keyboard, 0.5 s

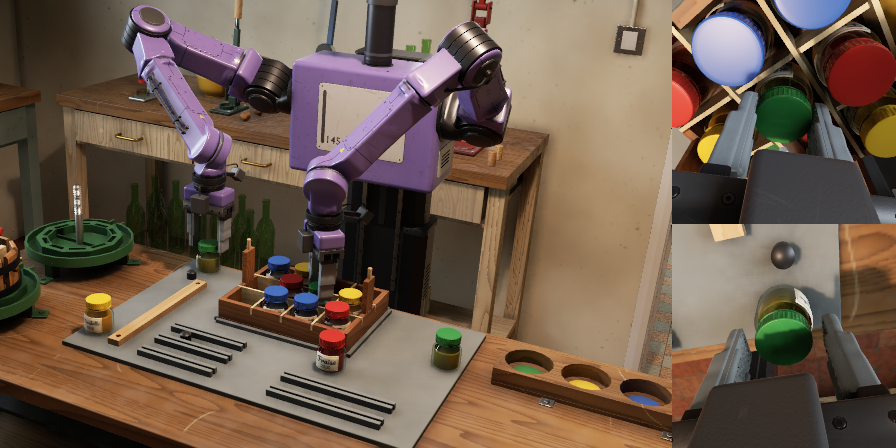R -228 715 1689, 0 100 0, -91 0 42, 60. L 11 706 1485, 0 100 0, -34 0 94, 43. Base. Camera 789, 2 36 93, 100 -6 0

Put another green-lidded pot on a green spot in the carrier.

R> x27 L> f1 z15
